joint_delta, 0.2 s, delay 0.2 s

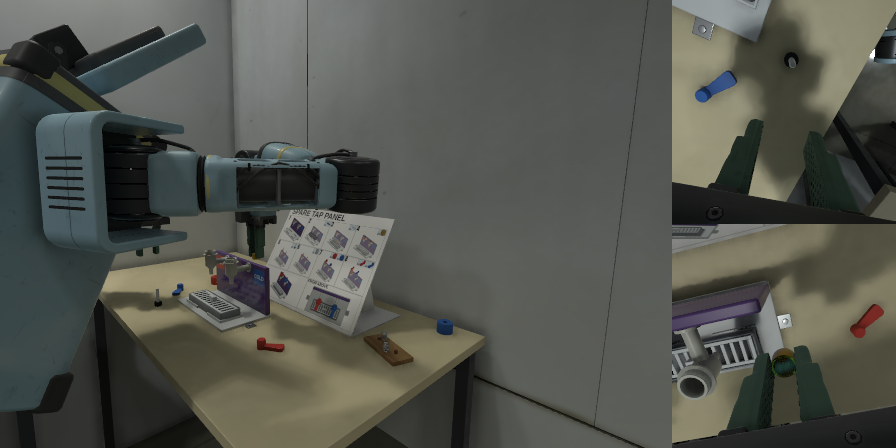R joints 118 54 -82 127 93 -96 97, 409 -222 185, 1 -1 -100, -41 -91 0, 18. L joints 115 40 -85 122 89 -95 -23, 416 146 152, -1 1 -100, -97 25 1, 35. Torso joints 378. Base. Camera -307 -712 376, 92 36 -14, 37 -93 1

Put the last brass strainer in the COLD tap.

R517346490433504501589495 L498499499500499501500500 T501 B500500500
